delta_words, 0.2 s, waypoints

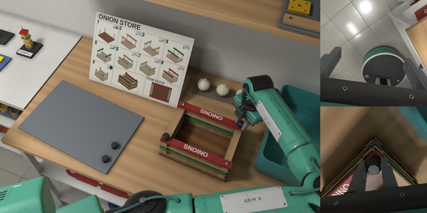R 316 932 595, -1 100 0, 50 0 -86, 25. L -701 849 521, 0 100 0, 91 0 40, 110. Base. Camera 1060, 2 81 58, 100 -2 0

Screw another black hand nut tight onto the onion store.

R right 1 down 1 cw 29 close 25 L right 0 tipaway 0 B500500500
